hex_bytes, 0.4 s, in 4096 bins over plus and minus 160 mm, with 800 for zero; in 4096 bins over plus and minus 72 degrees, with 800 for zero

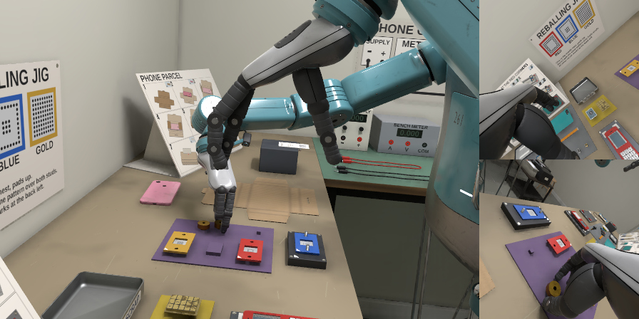R -12 355 818, 1 100 0, 22 0 -97, 20, tips 15 22 125, 15 72 126, 6 44 74. L 48 114 447, 8 100 0, 100 -8 -3, 96, tips 15 12 123, 21 -106 124, 4 -106 125. Base. Camera 374, 2 26 96, 100 -7 0

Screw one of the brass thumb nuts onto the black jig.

7FF80480B800800800E1E80184A7FC8047B87FC800800800800800800800800800000800800800800800800800800800800800800
